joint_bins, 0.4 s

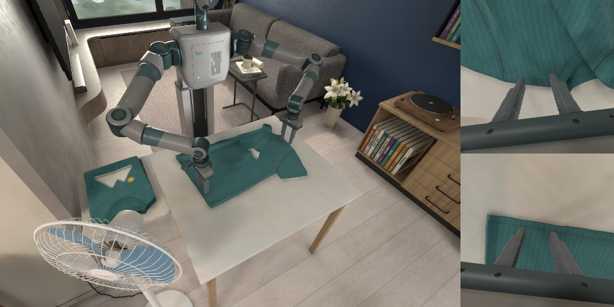R joints 71 44 -89 98 -105 80 -41, 601 -266 38, 0 0 -100, -100 -9 0, 49. L joints 68 58 -91 115 71 -77 -18, 508 323 39, 0 0 -100, -97 -23 0, 50. Torso joints 701. Base. Camera 1283 -526 968, -62 37 -70, 48 87 3

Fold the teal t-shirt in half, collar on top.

124 126 127 124 125 124 127 98 123 126 127 122 125 132 127 100 128 128 128 128
